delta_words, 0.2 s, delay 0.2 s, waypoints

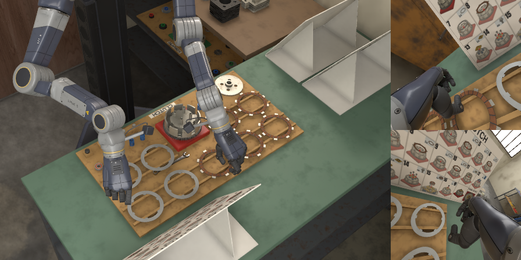R -158 1206 773, 0 100 0, 22 0 -98, 12, tips 17 28 106, 17 67 108, 6 44 74, -10 40 66, -21 39 60. L 144 1256 910, 4 100 -6, -61 7 79, 13, tips 17 -27 106, 17 -67 108, 6 -44 75, -10 -40 67, -21 -39 60. Base. Camera 1303, 3 76 65, 100 -3 0

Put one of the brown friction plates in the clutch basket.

R right 0 close 1t500500500i499500500m500500500r500500500l500500499 L left 1 down 26 near 1 tipaway 0 close 1t500500500i499500500m500500500r500499500l500500500 B501500500
